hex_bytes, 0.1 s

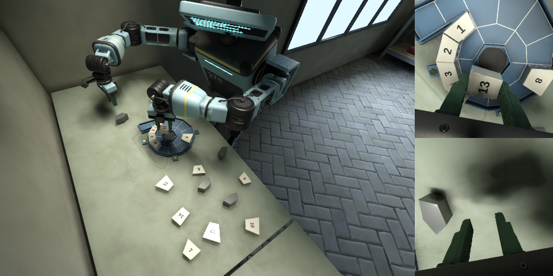R -434 693 768, 0 100 0, -72 0 69, 33. L -144 677 593, 0 100 1, 99 0 -10, 42. Base. Camera 768, 6 78 63, 100 -8 0

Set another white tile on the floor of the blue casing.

800800800800800800B3093D75E81B80C8115FBB48800800800
